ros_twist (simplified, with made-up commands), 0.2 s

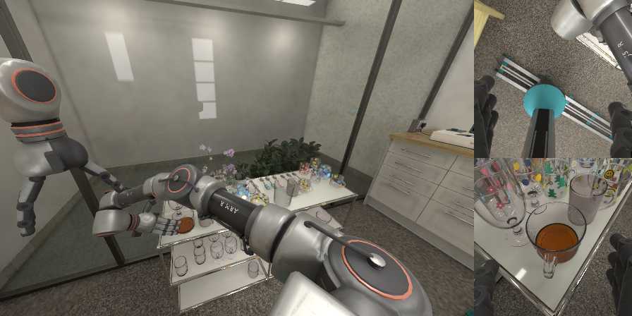R 704 -252 795, 12 -76 -64, -99 -15 0, 126, tips 0 -74 145, 23 72 147, 0 72 147, -23 72 147. L 557 -43 1118, 0 0 -100, 0 -100 0, 126, tips 0 76 145, 23 -74 147, 0 -74 147, -23 -74 147. Base. Camera 111 -69 1354, 60 -68 -42, -75 -66 0

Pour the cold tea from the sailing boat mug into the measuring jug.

right_twist: {linear: {x: -0.006, y: -0.044, z: -0.029}, angular: {x: 0.00, y: 0.00, z: 0.00}}
right_gripper: {position: 0.126}
right_thumb: {thumb_x: 0.000, thumb_y: 0.000, thumb_z: 0.000}
right_index: {index_x: 0.000, index_y: 0.000, index_z: 0.000}
right_middle: {middle_x: 0.000, middle_y: 0.000, middle_z: 0.000}
right_ring: {ring_x: 0.000, ring_y: 0.000, ring_z: 0.000}
left_twist: {linear: {x: 0.000, y: 0.000, z: 0.000}, angular: {x: 0.00, y: 0.00, z: 0.00}}
left_gripper: {position: 0.126}
left_thumb: {thumb_x: 0.000, thumb_y: 0.000, thumb_z: 0.000}
left_index: {index_x: 0.000, index_y: 0.000, index_z: 0.000}
left_middle: {middle_x: 0.000, middle_y: 0.000, middle_z: 0.000}
left_ring: {ring_x: 0.000, ring_y: 0.000, ring_z: 0.000}
cmd_vel: {linear: {x: 0.000, y: 0.000}, angular: {z: 0.00}}
